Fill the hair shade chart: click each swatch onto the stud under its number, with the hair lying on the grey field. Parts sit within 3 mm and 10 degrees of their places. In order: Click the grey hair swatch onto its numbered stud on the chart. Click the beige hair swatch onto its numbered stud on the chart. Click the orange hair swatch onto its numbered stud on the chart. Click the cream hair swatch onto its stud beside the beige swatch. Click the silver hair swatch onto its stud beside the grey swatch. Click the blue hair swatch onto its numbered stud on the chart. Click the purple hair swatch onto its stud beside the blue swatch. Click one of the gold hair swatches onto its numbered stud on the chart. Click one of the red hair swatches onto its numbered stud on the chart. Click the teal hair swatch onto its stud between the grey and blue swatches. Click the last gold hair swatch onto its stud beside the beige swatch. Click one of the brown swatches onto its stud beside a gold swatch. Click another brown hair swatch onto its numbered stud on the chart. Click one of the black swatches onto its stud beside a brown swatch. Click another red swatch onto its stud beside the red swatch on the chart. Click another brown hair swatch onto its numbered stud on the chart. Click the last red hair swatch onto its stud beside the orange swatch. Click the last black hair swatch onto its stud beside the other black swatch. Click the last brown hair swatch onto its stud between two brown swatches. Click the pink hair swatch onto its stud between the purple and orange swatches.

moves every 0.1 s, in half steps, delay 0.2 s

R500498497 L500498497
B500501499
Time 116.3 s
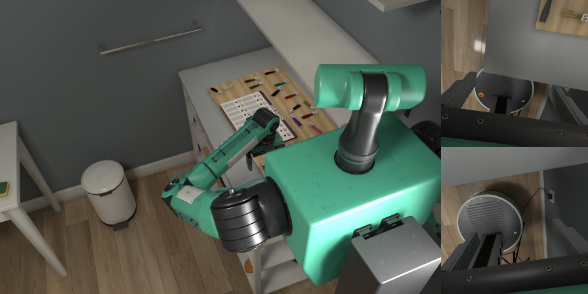C547 R599797475500600499594501535110e659777413 L523788494500600500594500534110e454750434

B500504495
B499508490
B499513484
B499518479
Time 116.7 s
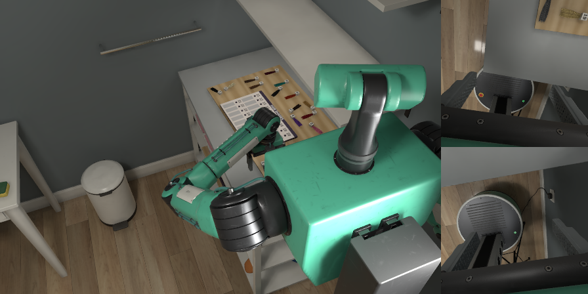C547 R600797474499600499594501534110e659777412 L524788494500600499594500533110e454750434

B499522474
B499525470
B499529465
B499533460
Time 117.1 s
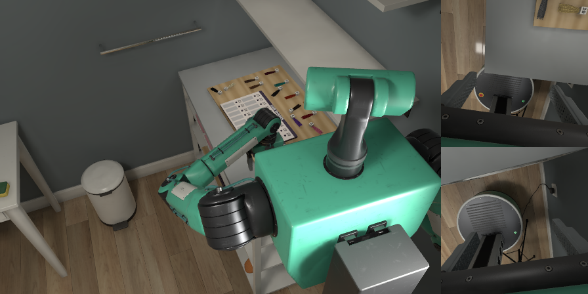C547 R598797467499600499596501527110e652777400 L524788493500600500597500526110e450750439

B499537456
B499541451
B499544447
B499547443
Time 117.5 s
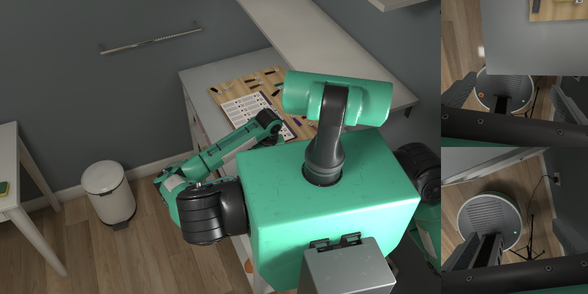C547 R596797458499600499599501515110e644777388 L525788492500600500599500515110e446750445

B499550440
B500554435
B500557432
B500560429
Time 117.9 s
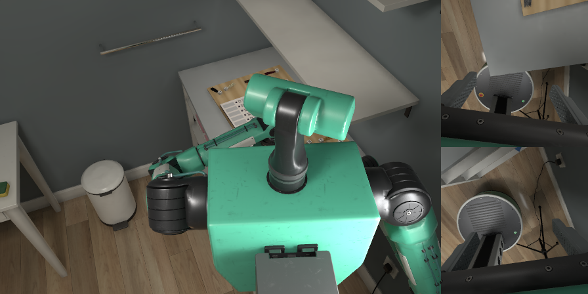C547 R589797442499600499600501495110e620777362 L527788489500600500600500495110e439750461

B499562426
B500564422
B500565421
B500567419
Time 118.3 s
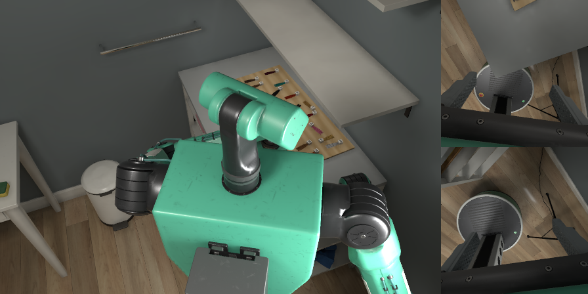C547 R577797426499600500596501474110e590777341 L527788486500600500596500473110e436750478

B500569417
B501571415
B501572414
R496498502 B501571415
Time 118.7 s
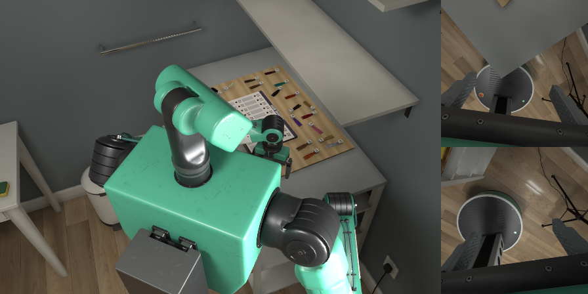C547 R561797412499600500587501450110e552777327 L527788483500600500587500450110e437750498

B501572413
B501572413
B500572413
B500572414
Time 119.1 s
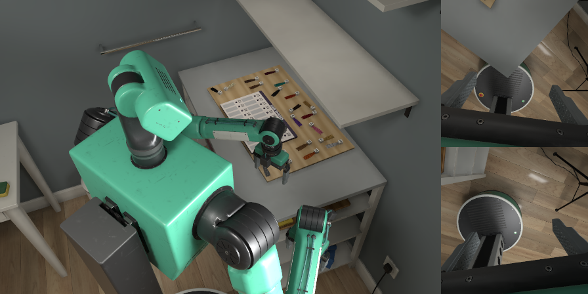C547 R541797403499600500571501430110e510777323 L526788480500600500571500429110e443750517

B501571414
B501571415
B500570415
B500568418
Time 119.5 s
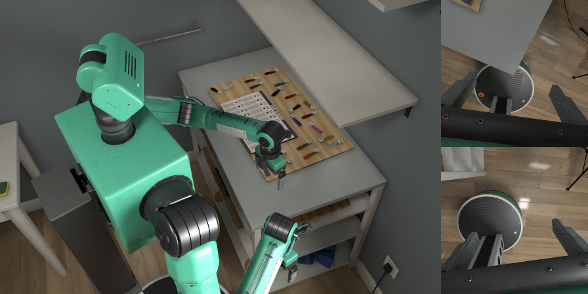C547 R519797398499600501550501414110e468777329 L525788477500600500550500413110e454750534

B501566421
B500565423
B500562425
B500560427
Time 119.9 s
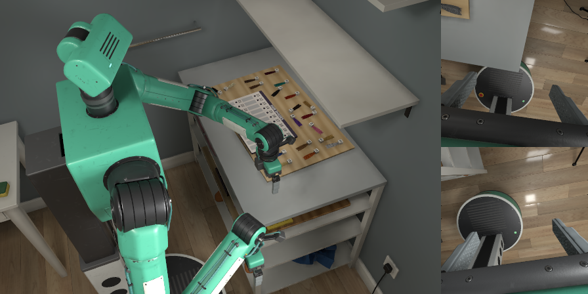C547 R498797400499600501528501404110e432777345 L522788475500600500528500404110e468750548

B500558430
B499555434
B499552437
B499550440
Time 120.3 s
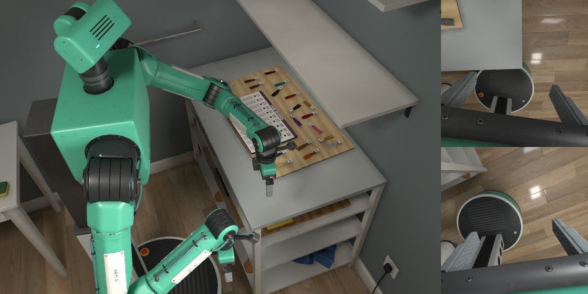C547 R480797405499600501507501400110e404777365 L520788473500600500507500400110e482750556

B499547444
B499544447
B499540452
B499536457
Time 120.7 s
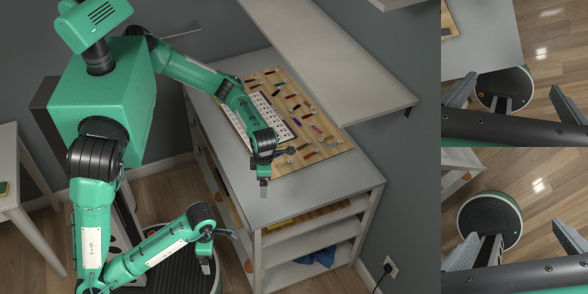C547 R467797412500600501490501401110e385777386 L518788472500600500489500401110e495750560

B499532461
B499528466
B499524471
B499520476
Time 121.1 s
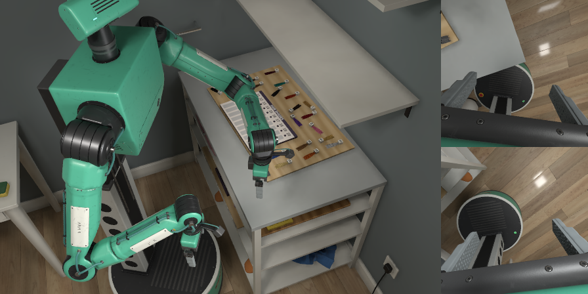C547 R459797419500600501478501402110e375777402 L516788472500600500478500403110e504750562

B499516481
B500511486
B500507491
hold
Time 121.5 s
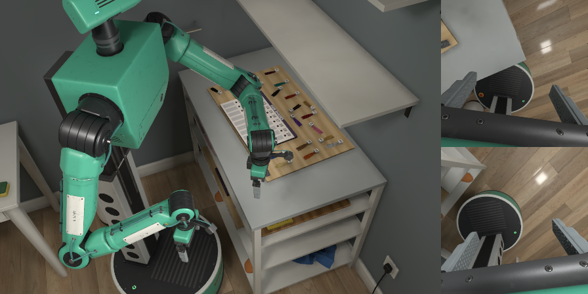C547 R455797422500600501473501404110e370777409 L516788472500600500472500404110e508750562

hold
hold
R500504494e502496488 L496508507500504500500
R503510490e499490473 L493520520500508500500
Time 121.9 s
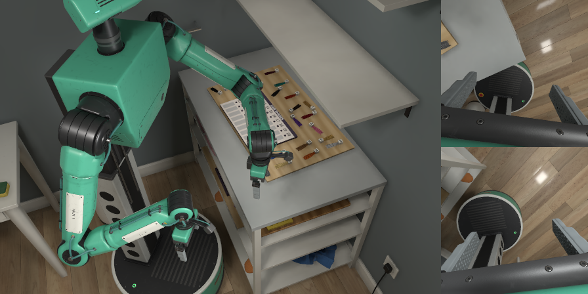C547 R454797422500600501472501404110e369777411 L516788471500600500471500404110e509750562

R507520480e498482459 L485538545500520500500
R512530473498500499500e497478453 L478554570500534500460
R523538475e511490468 L479568600500546500460
R538542483 L486576622498556499460
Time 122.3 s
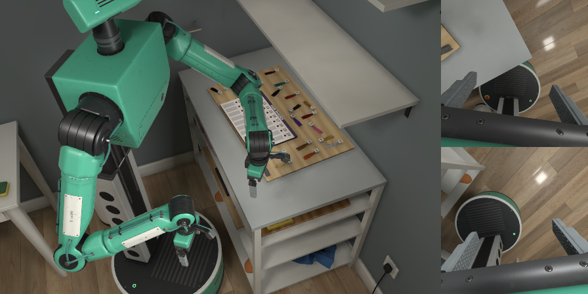C547 R456802417500600500472500404110e369773404 L513796480499600500457500410098e507752572

R556546495 L505582637500560500460
R573548507 L521586646500560500466
R577548518498500499500 L531586646500560500500e476456621
R573544522 L537582646500560500500
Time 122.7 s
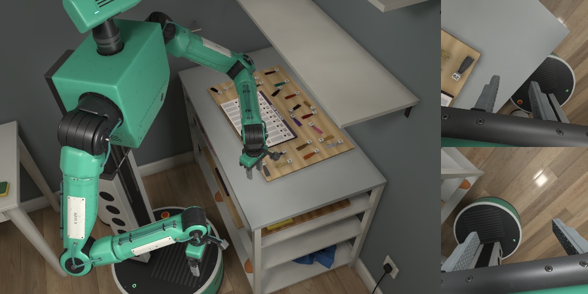C547 R468813416500600500472500404110e378776403 L513814508500600500423500436032e502749600

R557540519 L538570629500552500500
R537534513 L536558603500540500500
R516524506 L531540568501526498500
R504514501 L523526538501514498500
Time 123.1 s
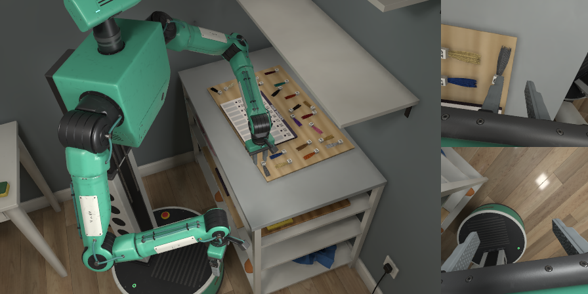C547 R481822420500600500472500404110e390779408 L521830535500600499405499469032e497740619

R498506499 L512510513
L503502503
L498498499
hold
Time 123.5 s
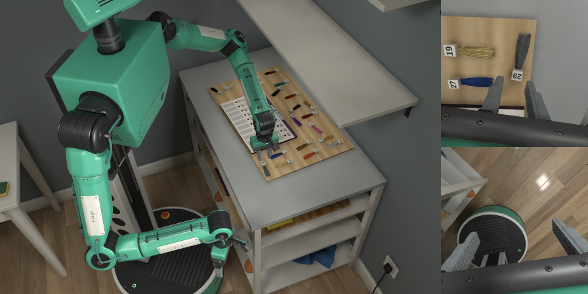C547 R482824420500600500472500404110e390779408 L524834541500600500403500475032e496739620

hold
hold
hold
R496498499 L496496499
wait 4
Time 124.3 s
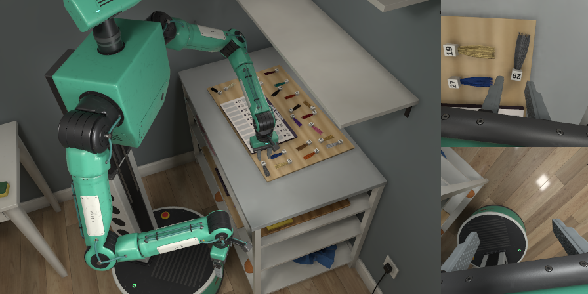C547 R481824420500600500472500404110e390779408 L524833541500600500403500475032e496739621

hold
Re506508500 Le506500500
R497496500 L498496499
Re507514498 Le503508503
Re507518498 Le502510504
Re507520498 Le502512504
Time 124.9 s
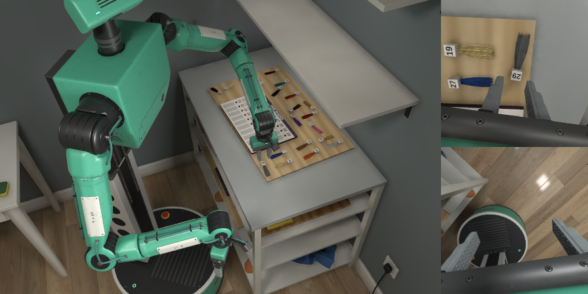C547 R481823420500600500472500404110e390781408 L524833540500600500403500475032e497740621

Re508520496 Le502512504
Re510522498 Le503514505
Re511526496 Le503516505
R499498502e511528496 Le503516505
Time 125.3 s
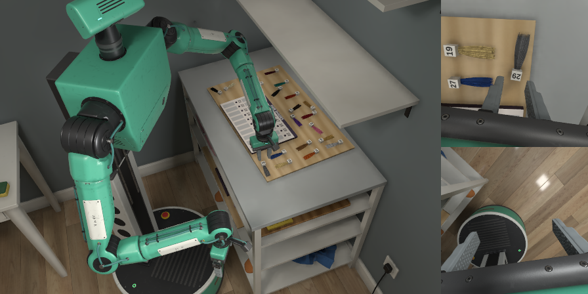C547 R481823420500600500472500404110e390784407 L524833540500600500403500475032e497742622

Re511530496 Le505518507
Re514532496 Le505520507
Re515534494 Le504522508
Re517536496 Le504522508
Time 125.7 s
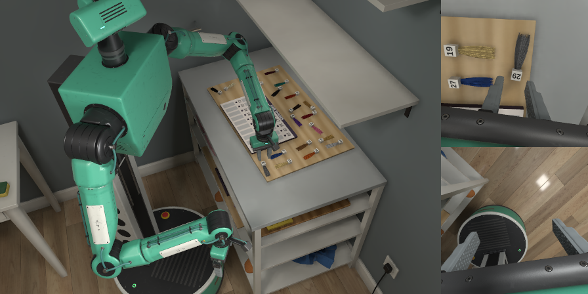C547 R481824420500600500472500404110e392792407 L524833540500600500403500475032e498746624

Re517538496 Le504524508
Re518538494 Le505526507
R497498500e520532480 Le505526507
Re522520456 L497496500e505524507
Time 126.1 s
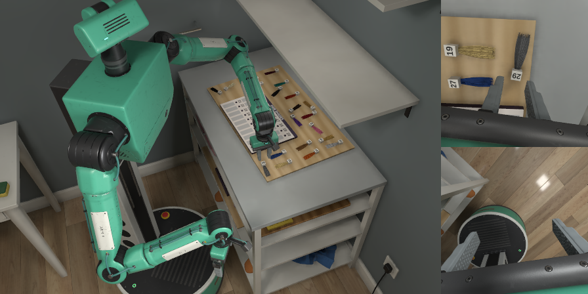C547 R481823420500600500472500404110e395800405 L524833540500600500403500475032e498751626

Re523508433 Le505526507
R498498499e525500424 Le503528505
Re527496428 Le505528504
Re526496435 Le505526504
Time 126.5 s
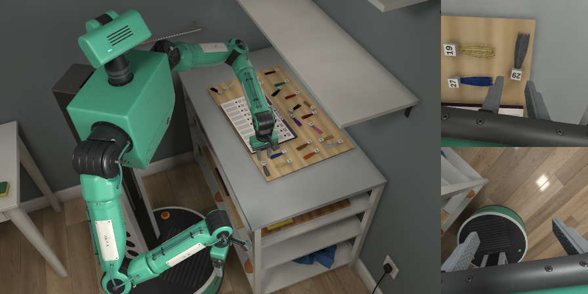C547 R481823420500600499472500404110e399803393 L524833540500600500403500475032e499757628

R497498500e525498443 Le505526504
Re526500451 Le505528504
Re526502457 L498498499e506528502
Re525502461 Le506526502
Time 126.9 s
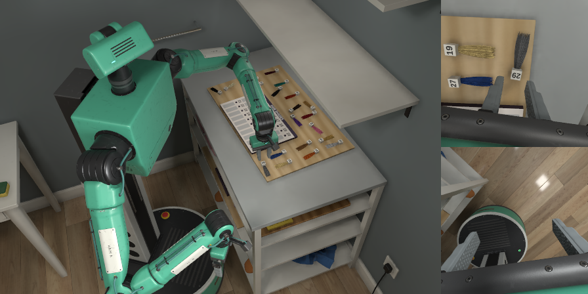C547 R481823420500600499472500404110e405802380 L524833540500600500403500475032e500763629

Re525502464 Le506526502
Re526504467 Le503528503
Re524502468 Le504528501
R497498500e523502470 Le504528501
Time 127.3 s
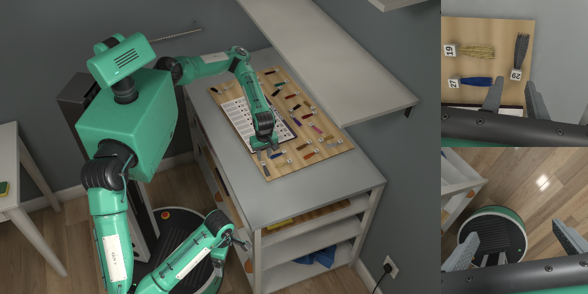C547 R481823420500600500472500404110e408802374 L524833540500600500403500475032e500767630

R497498500500502500500e523504472 Le504528501
Re523504475 Le504528501
Re522504477 L497500500e506526500
Re521506481 Le506526500
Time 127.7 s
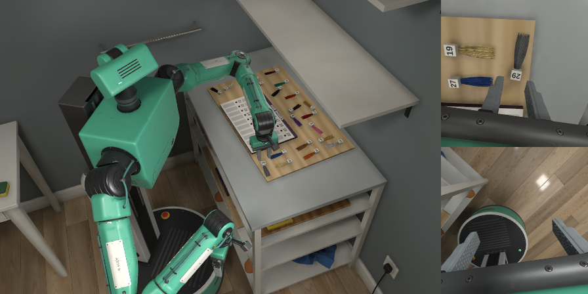C547 R481823420500600499471500404110e414803366 L524833540500600500403500475032e501774631

Re520506483 Le506526500
Re520506483 Le506526500
R497500500e520508486 Le506526500
Re517508489 Le506526500
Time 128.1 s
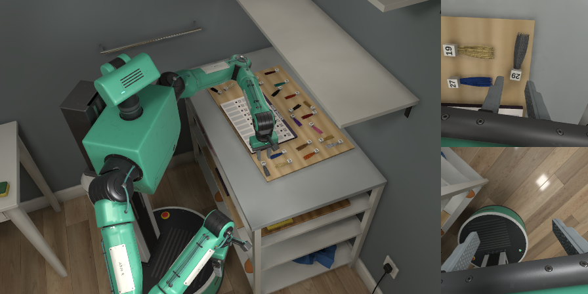C547 R481823420500600499472500404110e418804362 L524833540500600500403500475032e502779631

Re515506489 Le504522498
Re512504492 Le504518498
Re511502493 L497500500e504514498
R499500502e508502494 Le504512498
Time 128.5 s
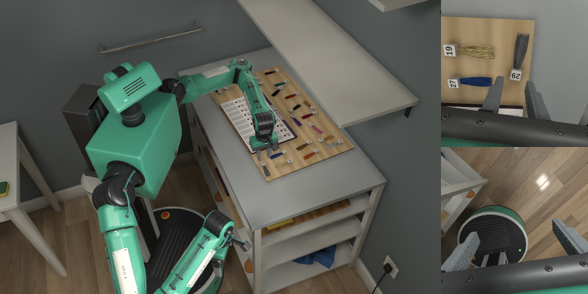C547 R481823420500600499472499404110e421805359 L524833540500600500403500475032e503784631

Re507502495 Le504512498
hold
Re504502498 Le501508498
hold
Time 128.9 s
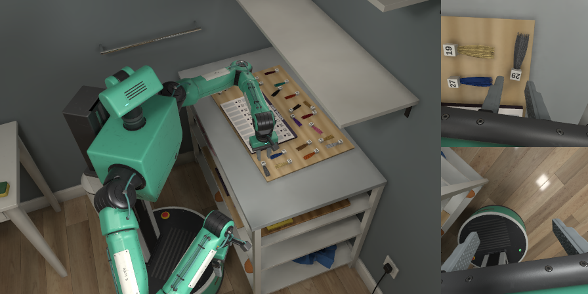C547 R481824420500600499472500404110e423806358 L524833540500600500403500475032e504786631

hold
hold
hold
L497514500
L497526497
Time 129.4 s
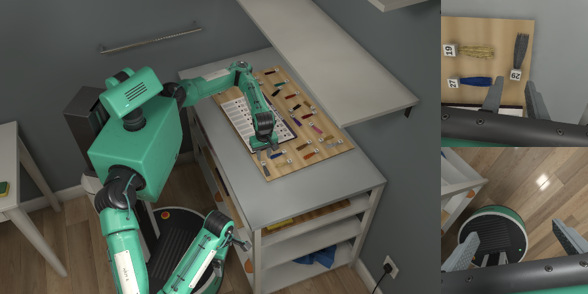C547 R481823420500600499472500404110e423806358 L524833540500600500403500475032e504787631

L497538497499502502500
L498542499
L499536502
L499520502500500497468
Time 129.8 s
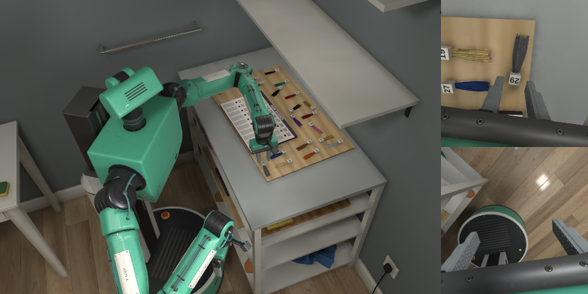C547 R481824420500600499472500404110e423806358 L524839540499600500403499476032e503790631

L497508500
hold
hold
hold
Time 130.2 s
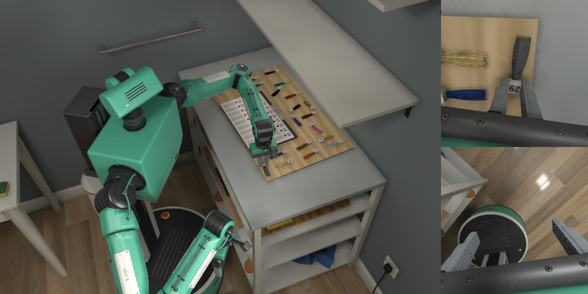C547 R481824420500600499472500404110e423806358 L524844540500600500403500476017e502791631

L499498502
L499492502
L498476499
L497462500
L498454506500504500500
L498454514500514500500
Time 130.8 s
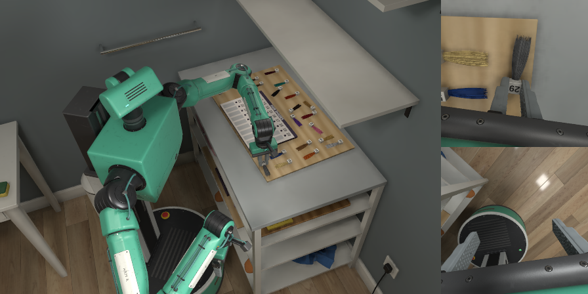C547 R481824420500600499472499404110e423806358 L524840540500600500403500476017e503789631

L500468534500538500500
L500482555500562500500
L500492578499584502500
L501498592499598502500
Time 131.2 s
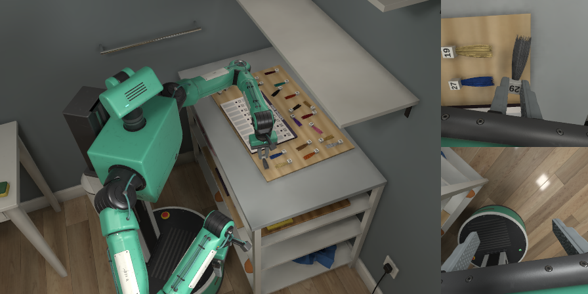C547 R481824420500600499472500404110e423806358 L524833545500600499400500496017e499784637

L501500598500606500500
L501502598500606500500
L500506584500592500500
L501510567500574500500
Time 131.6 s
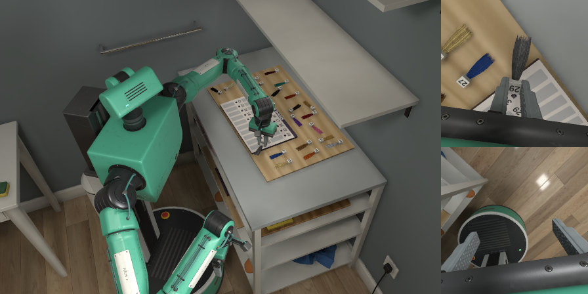C547 R481824420500600499472500404110e423806358 L524832565499600499423500563017e482775651

L498512543500548500500
L499510520500524500500
L499504507500510500500
hold
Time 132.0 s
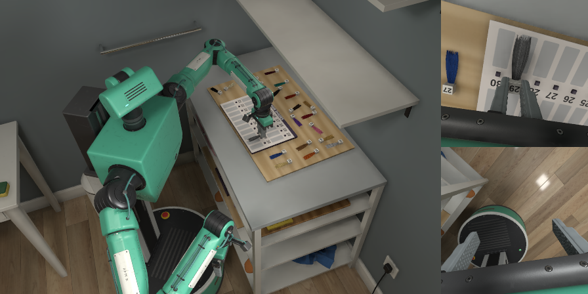C547 R481824420500600499472499404110e423806358 L524835577498600499458500591017e475771655

hold
L496506499
L493514499501502498500
L496518499
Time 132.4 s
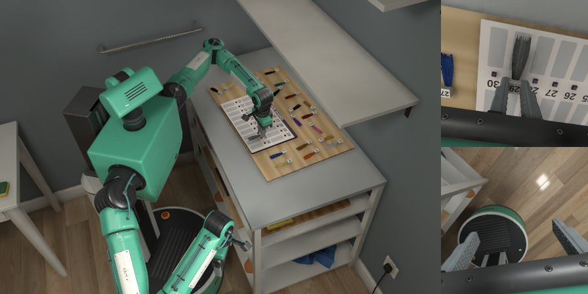C547 R481824420500600499472499404110e423806358 L524836578498600499462500592017e474771656

L498516499500500500500
L498516499
L497518500
L497522500
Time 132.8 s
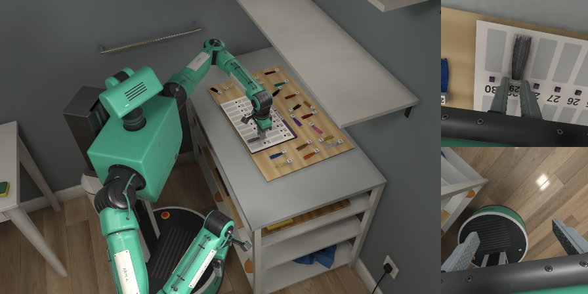C547 R481824420500600499472499404110e423806358 L524839578498600499462500593017e474771655

L497528500
L497530500
L497528500
L497518500
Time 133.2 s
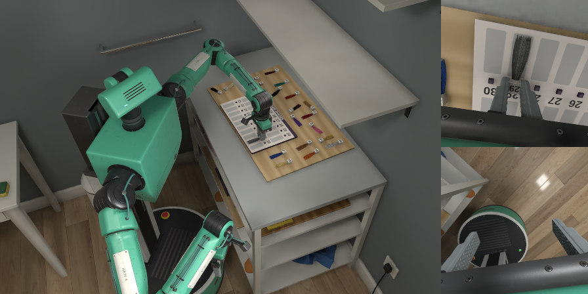C547 R481824420501600499472500404110e423806358 L524841578498600499462500593017e475772655

L497506500
L497500500
L497494500
L497492500
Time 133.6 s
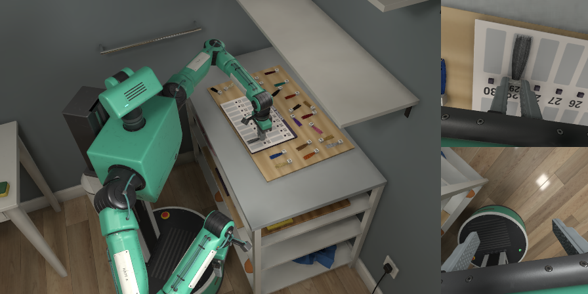C547 R481824420500600499472499404110e423806358 L524841578497600499462500593017e475772655

hold
hold
L498492499501500498510
L498492499501500498508
hold
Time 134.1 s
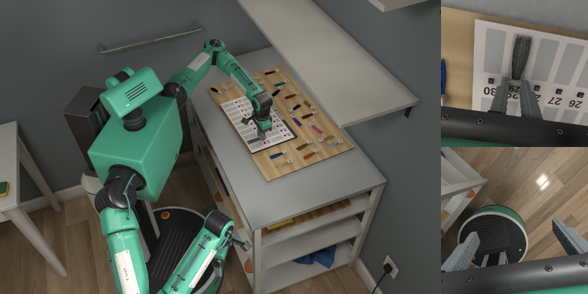C547 R481824420500600499472499404110e423806358 L524840578498600499462500593019e474772655

L497488500
L500478497
L509472484
L521472468500502500507
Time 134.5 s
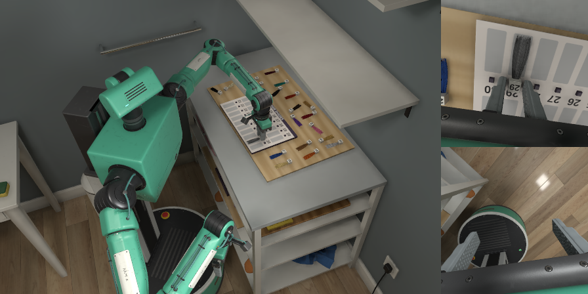C547 R481824420500600499472499404110e423806358 L524838578498600499462500593025e474771655

L542482444
L557494423501502498500e587538443
L569500409
L573500404501502498500
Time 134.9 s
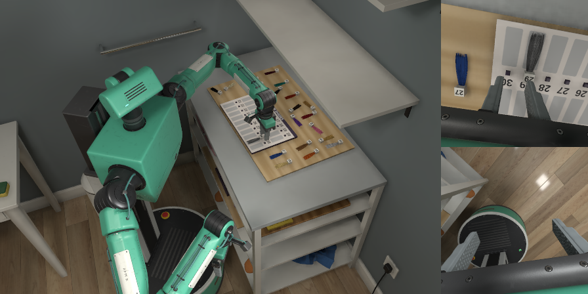C547 R481824420500600499472499404110e423806358 L531834569498600499463500593032e487777647

L569502406500504497500
L561506415
L547508435500502497500
L530506458
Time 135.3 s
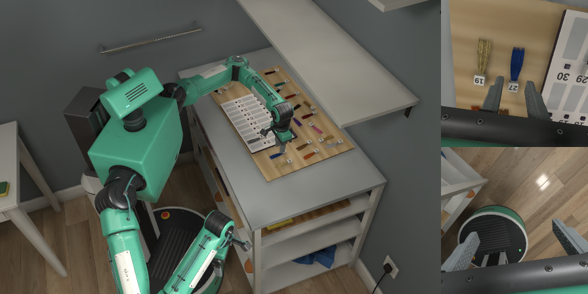C547 R481824420500600499472499404110e423806358 L547835549499600500465500594032e506785630

L514502480
L503500497
hold
hold
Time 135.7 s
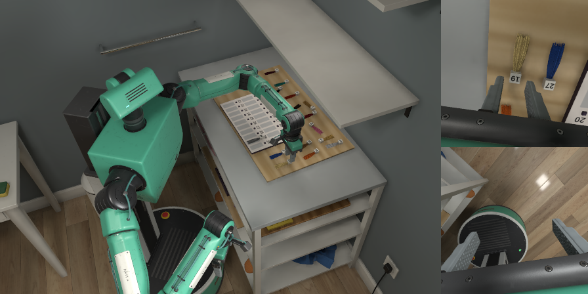C547 R481824420500600499472500404110e423806358 L553836541500600500466500594032e510787624

hold
hold
L497508500501502498500
L496518502
L496526502500502500500
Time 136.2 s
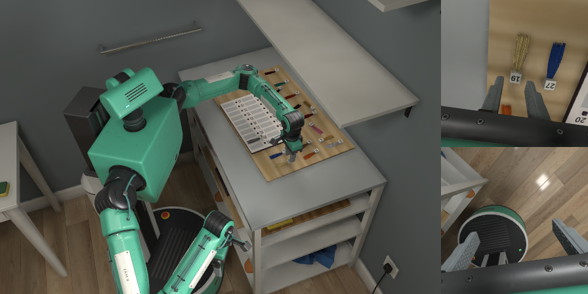C547 R481824420500600499472500404110e423806358 L553836541500600500466500594032e510787624

L497530500
L498524499
L498514499500500500468
L499506502
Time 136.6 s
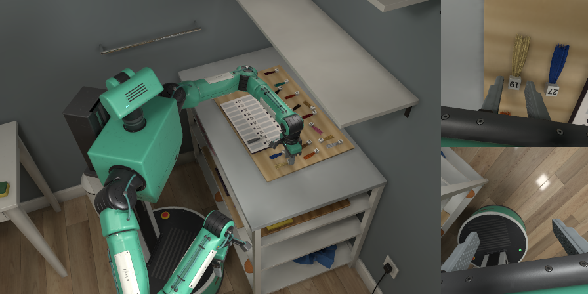C547 R481824420500600499472500404110e423806358 L552842541500600500467500594032e509789624

hold
hold
hold
L499496502
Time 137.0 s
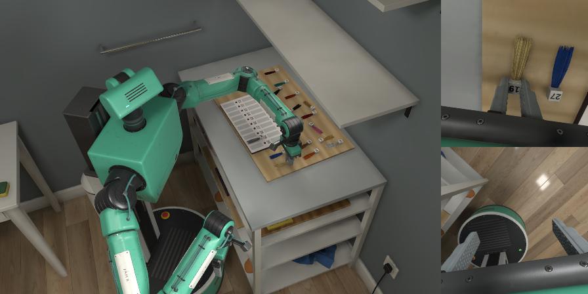C547 R481824420500600499472500404110e423806358 L552844541500600500467500594017e509789624

L499492502
L498478499
L499462502
L496456517
L495456540500498500500
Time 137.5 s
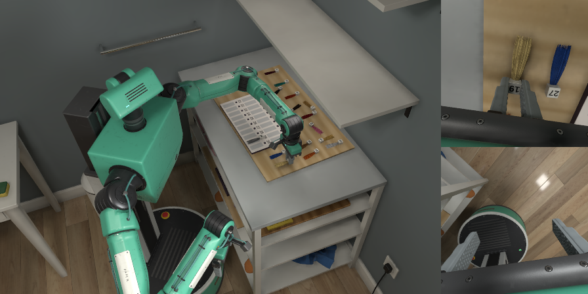C547 R481824420500600499472500404110e423806358 L552839542500600500467500594017e509788624

L492468572
L488482597499496502500
L487496615e433466577
L489500622499496502500
